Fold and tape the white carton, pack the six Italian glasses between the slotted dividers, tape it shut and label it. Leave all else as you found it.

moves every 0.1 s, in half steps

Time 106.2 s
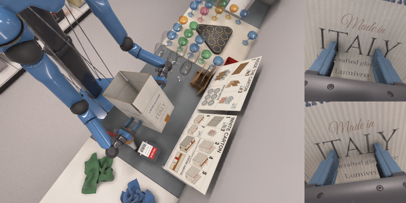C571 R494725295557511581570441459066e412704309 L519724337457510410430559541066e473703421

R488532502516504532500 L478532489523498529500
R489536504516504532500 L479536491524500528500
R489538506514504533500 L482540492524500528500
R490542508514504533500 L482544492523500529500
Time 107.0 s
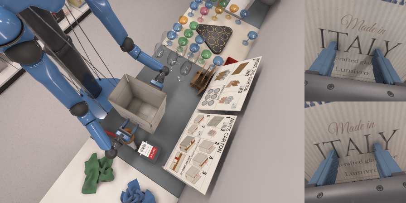C571 R488742294552520583585489449066e413703306 L514742337452520415414511551066e475702419

R500530509506502519500 L488530495512502514500
R502522508504500511500 L490522494508500510500
R502514508503500505500 L491512496505502504500
R498506501502502504500 L496506502
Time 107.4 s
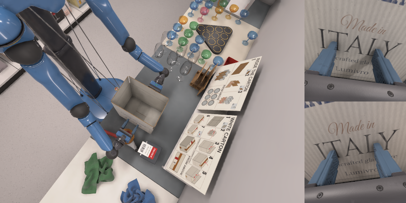C571 R488747294550522584586499449066e415701304 L513747337450522416414501551066e477700418

R493502492 L503502510
R484500475 L514498526
R477498462 L521498539
R486498474 L516500525
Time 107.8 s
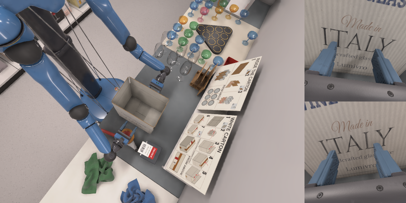C571 R484747290551522584586500448066e414699300 L516747342450522416414501552066e479699419

R495500491
hold
L498500501
hold
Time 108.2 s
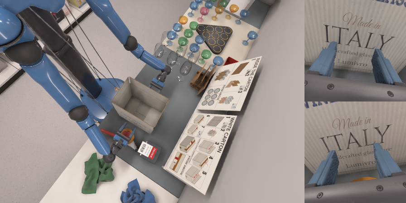C571 R484747289550522583586500448066e415699299 L517747343450522417415501552066e480698419

hold
R498466496495498498500 L503460505500502496500
R495438491488496495494 L506428511500504488496
R494452494482494492500 L503446514499508478500
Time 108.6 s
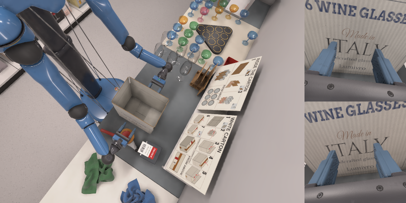C571 R483739287549526583586495450065e412701302 L518738344449526418416506554066e476701421

R494482497475494488466 L500478512497512470462
R496498497473492488500 L503494510498514467500
R500504496471492489463 L505496509498516467460
R500506496471490489500 L505494509498516467460
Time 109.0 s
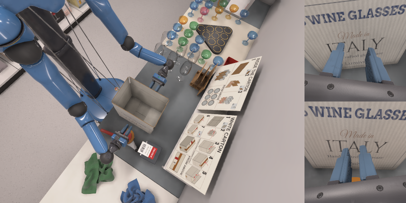C571 R483739287548539579588477458011e411703306 L518736347449538423427527562034e475702422

R495504496472490486481 L505490509498514467460
R494500497470490487500 L504488511497514465500
R494500497471490489500 L504488511497516465500
R494502497471488489500 L504486511498516467500
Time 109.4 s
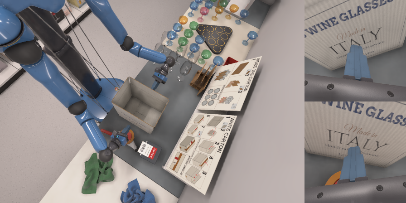C571 R482740286546552572588461473000e409705308 L519734349452550428444546569000e474703422

R494502494471488489500 L504486511498516467500
R494500494472488490500 L503486510498516467500
R494498497472486490500 L502482508498516467500
R494496497471486489500 L502480508498516467500
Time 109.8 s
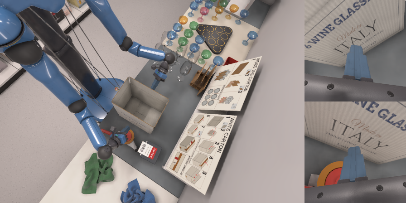C571 R480740284544563564586449492000e408707311 L520730351458560432466559574000e472704422

R493496495471488489500 L502480508498516467500
R491496496472488490500 L501478506498516467500
R491494496472486490500 L501478506498516467500
R491492496472486490500 L498478505499516469500
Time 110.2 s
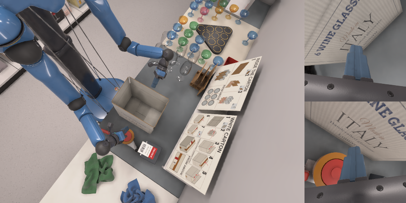C571 R479739283544573553581443512000e406708315 L520726353466569436492565575000e470705422

R491490496471486493500 L497476504499516469500
R489488497471486493500 L496474502498516467500
R490488499473484492500 L496476500498516467500
R490488499473484492500 L496476500499518469500
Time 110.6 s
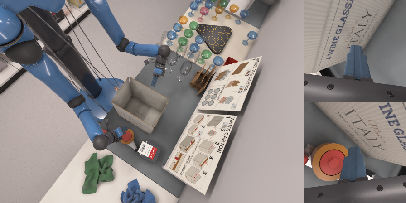C571 R476736283543581541575443534000e404710319 L520720353477576439518565574000e467706422

R487486498471486493500 L496474500500518468500
R487484498471486493500 L495476498500516468500
R487480498471486493500 L494476497499518469500
R486478499471486493500 L493474495499518469500
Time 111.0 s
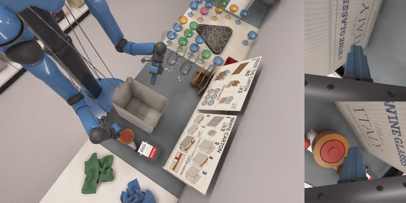C571 R473732282544586527567449554000e401711323 L519715352488580441543558569000e465707421

R487478501471486493500 L492476493500518468500
R487476501469486494500 L492476493500518468500
R485474502469486494500 L492476493500518468500
R483472502471488493500 L493476492502518467500
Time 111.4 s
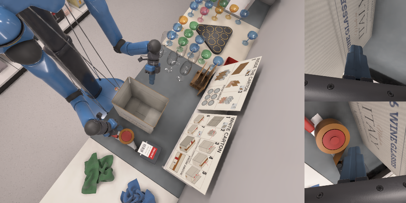C571 R470727282546588511558461571000e398713328 L517710351501582443565543562000e462708420

R484468504472488495500 L492476490503518469500
R484466504470488496500 L492476490503518469500
R484466504469488494500 L491476489503518469500
R481462503469488494500 L491476489503520469500
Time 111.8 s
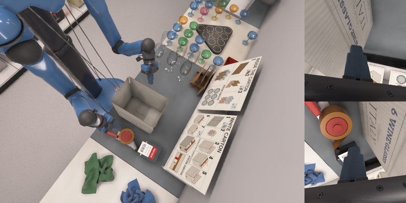C571 R466719283550587495549476584000e394714334 L515704349513582444582523553000e460708419

R481462506472488495500 L492478490505518472500
R489476504482494496500 L494486494502510483500
R498492501
hold
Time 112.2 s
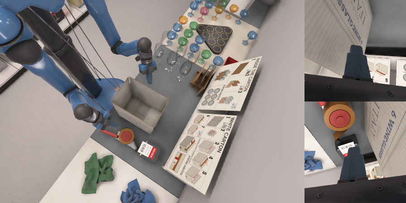C571 R464715284552584487546485588000e391714337 L514702348518581444587513547000e458708418

hold
hold
hold
R498496501 L498494501
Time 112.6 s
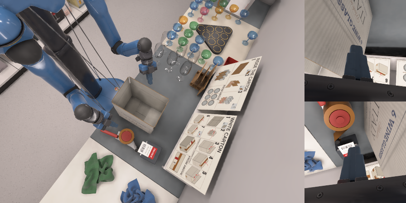C571 R465715284552585488546485588000e391714337 L514702348518581444587514547000e458708418

R498484501e502486499 L498484501e502486499
R500470500e500468500 L500470500e500470500
R500458500e502458499 L500458500e502458499
R500448500e506458494 L498448501e506456494
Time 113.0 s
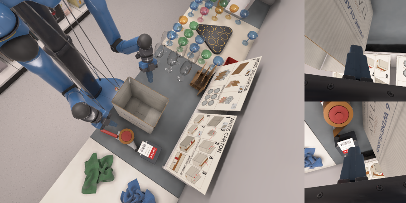C571 R465707284552585488546485588000e391709336 L514694348518581444587514547000e459703418

R500452500e506460494 L498452501e504458495
R500460500e502460499 L500460500e500460500
R498462501e500460500 L500462500e500460500
R498462501e500460500 L500462500e500460500
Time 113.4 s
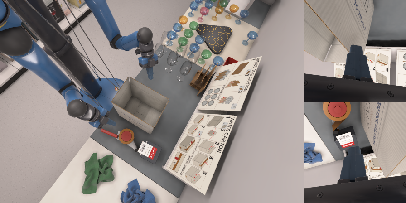C571 R464698284552585488546485588000e392700336 L514685348518581444587514547000e459693417

R500460500e500460500 L500460500e500460500
R500458500e502458499 L500460500e500460500
R500464500e498460501 L500464500e498460501
R500474500e493462508 L500474500e492464507
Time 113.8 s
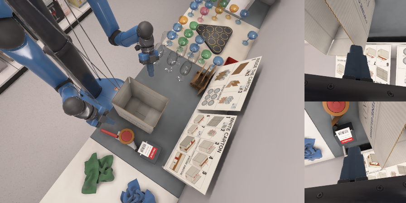C571 R465689284552585488546485588000e392691336 L514676347518581444587514547000e459685417

hold
hold
hold
hold
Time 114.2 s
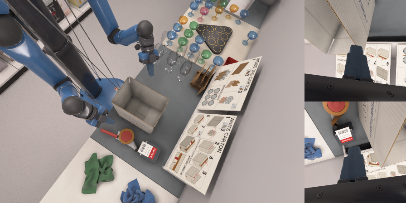C571 R464689284552585488546485588000e391688337 L514676348518581444587514548000e458682418

R500498500 L500498500
B500498500
B502490500
B505477500
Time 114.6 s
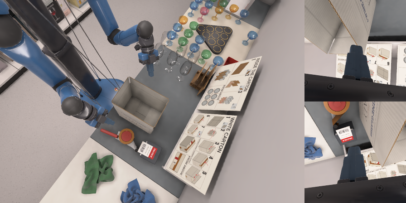C571 R464688282552585487546485588000e390688335 L514676346518581444587514547000e458682416

B508465500
B509460500
B508464500
B505478500
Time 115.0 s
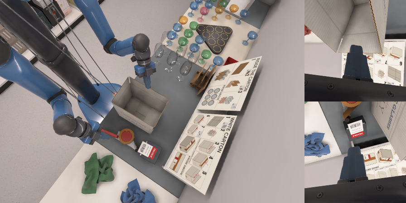C571 R460690263552585488546484587000e387688319 L509676326518581445587513548000e454682401

hold
hold
hold
hold
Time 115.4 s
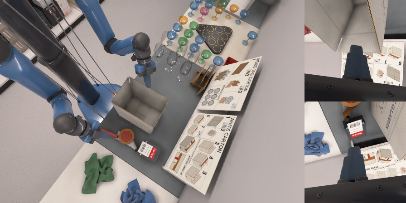C571 R461688267552585487546485588000e387688318 L510676331518581444587514548000e454682399

hold
hold
hold
hold
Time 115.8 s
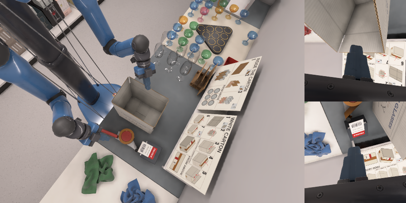C571 R460689263552585488546484587000e387688318 L509676327518581444587513547000e454682399

hold
hold
R534498532499488498500 L501508506 B500500500
R565500551500476496500 L500520500501500502500
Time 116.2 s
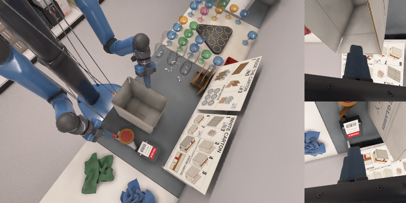C571 R465688269553584490540485590000e387688317 L510677330518581444587514548000e453682399

R573494558501472493500 L498524496504500503500
R571486563502472492500 L500522500
R567482572501472493500 L501522506501498502500
R564480579502472495500 L501522511502498504500
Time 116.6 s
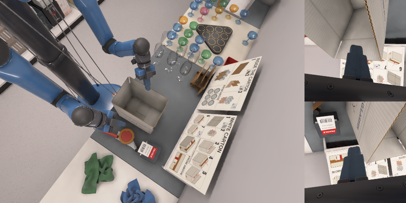C571 R480686283558581503520483597000e392688315 L510683329516582446586515548000e452683401

R560482584501470497500 L500522509504500503500
R558490580500472500500 L500522504504500503500
R554512573497476506500 L499522503504500503500
R545528564495480512500 L499522503504500503500
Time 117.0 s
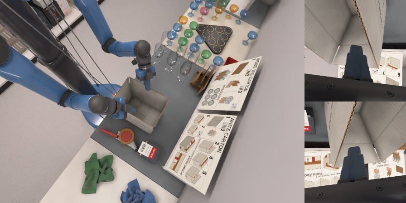C571 R493686301554583513501485599000e401686315 L510687330515584448586515549000e450684402

R526520538498488508500
hold
R498500501 L498498501
hold
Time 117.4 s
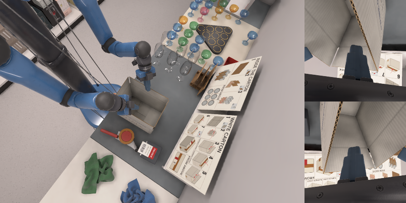C571 R495688304551585514498485599000e403686316 L510688331514584448586515549000e450684402

hold
hold
R497524499 L497524499500502500500
R493548499 L495548498
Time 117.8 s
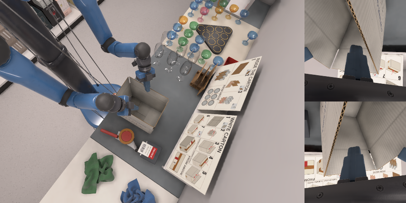C571 R494692304551585514498485599000e402686316 L510692330514585448586515548000e449684403

R488556500500502500500 L492556498500502500500
R486548496 L492550502
R479524478 L505530522
R473502455 L520522544
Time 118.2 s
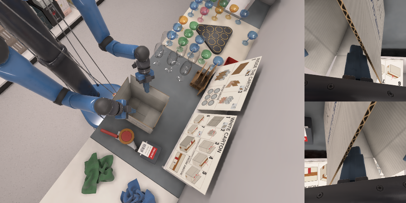C571 R490700300552584514499485599000e395687318 L510699333514585448587514547000e446686406

R470502441 L536516558499500503500
R466512434 L543514565
R463530436 L538528566
R465546444 L531544561
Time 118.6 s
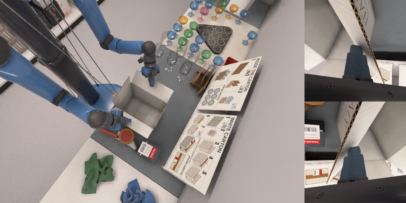C571 R484705288552584515498484599000e391688317 L518705346512584447587517547000e445687410

R470560455 L525560550
R479560470496502502500 L518562533
R497512499 L506520506
R516456530496498502500 L494470481
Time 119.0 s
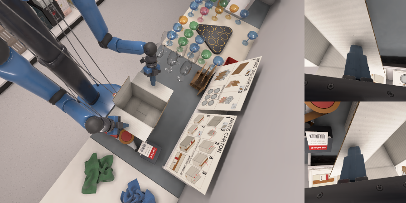C571 R481710284552584513499485599000e388688318 L520711350513584448587516547000e443687413

R522440552495490496500 L487450459
R517452559495480491500 L487454448
R507468558496474489500 L490460440
R502480554494472485500 L493466433
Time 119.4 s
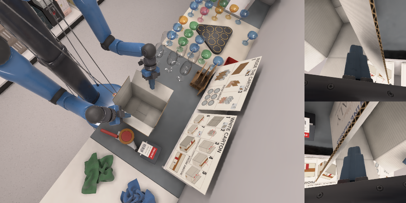C571 R484700297556581518483490598000e388688319 L517702338513585448587515547000e447686408

R501486552494472485500 L495474429
R500488555494470485500 L500482429
R500488555494470485500 L507490430
R500490557494472485500 L514498431
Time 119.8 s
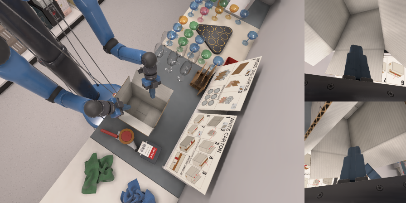C571 R484698309560576527461498592000e384689322 L518699322513585448587515547000e453683400

R487500567496478489500 L518504433
R474508578496486493500 L522508433
R466516583 L526512435
R459518580502498499500 L529514441
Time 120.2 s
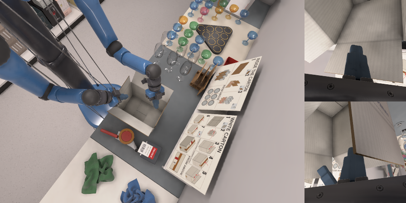C571 R478700326560574530453503588000e373688325 L524701307513585448587516547000e460678390

R454506562 L537502452
R450496541 L549492464
R441500535 L561498466
R436514537 L567510463
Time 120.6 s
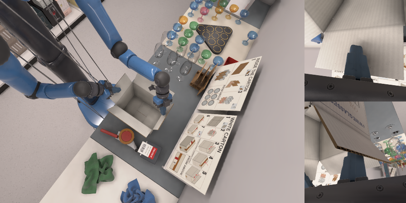C571 R466701335561573531453502588000e358686326 L535702298512585448587516547000e468670382

R438532537 L563528465
R443548534 L556544469
R454564525 L542560477
R470562516 L526558486
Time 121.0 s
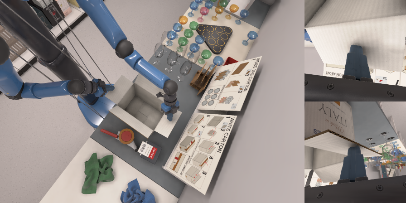C571 R455712342561573531453502588000e342680322 L545712292513584448587516547000e478660376

R498508501 L503508501
R526450486 L479452516
R551432472 L453438531
R560446464 L440448536
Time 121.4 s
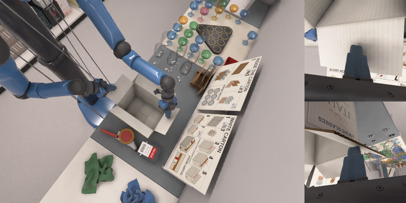C571 R462703338560573531452502588000e348682324 L539703296514584448587515547000e474665379

R541470475 L457470526
L482490510
R501498497
hold
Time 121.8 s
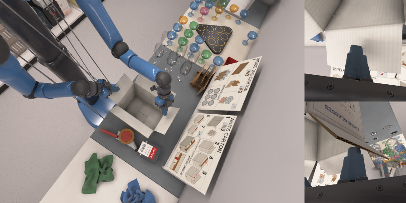C571 R466700336560573531452502588000e356685326 L535701298513584448587515547000e470669382

hold
hold
R502500504
R502500504 L499500503
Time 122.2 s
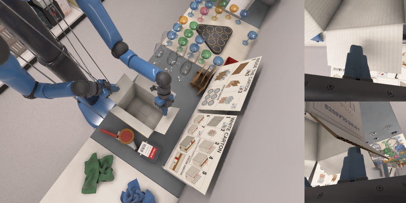C571 R466700336560573531452502588000e356685325 L535701298513584448587515547000e470669382

R501500502
hold
hold
R515470490503506501500 L497492504
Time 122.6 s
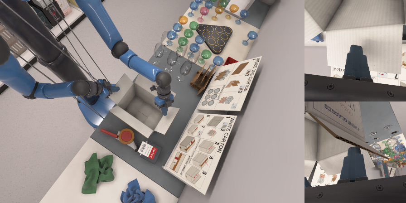C571 R466700336560574531453501588000e356685325 L535701298513584448587515547000e470669382

R532444480507514505510 L495486507
R539456476511522508506 L493486508
R539482476516528509514 L495488507
R536494478517532511500 L494486506
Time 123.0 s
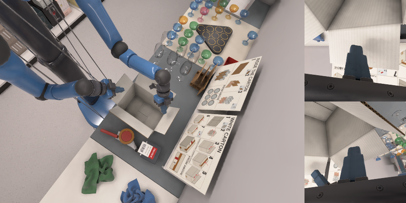C571 R475692330561574527470490595002e369688325 L534698300513584448587516547000e469670382

R535496476517532511518 L492484507
R532496475517532511500 L490486508500498500500
R533494477516532509500 L492486507
R533494477516530509500 L494486506
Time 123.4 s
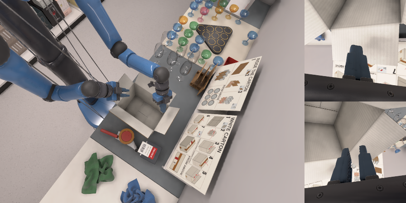C571 R482691325561576522495475597018e378689323 L532694302514584448586515548000e468671383

R533496477517530511500 L495486507
R531496478519532510500 L497488511498498501500
R530496479519532510500 L501490513
R528494480517530511500 L502492517500498500500
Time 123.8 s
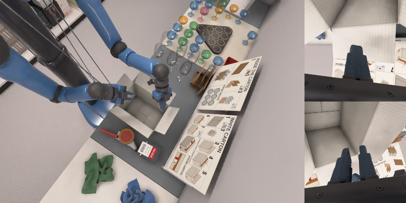C571 R489690320560578519521462590018e387689322 L532692304514584448586516549000e468671384

R528494480517530511500 L502492517500496500500
R528496480517532511500 L502492515498496501500
R528496480517532511500 L503492514498496501500
R526496481517530511500 L503492514500496500500
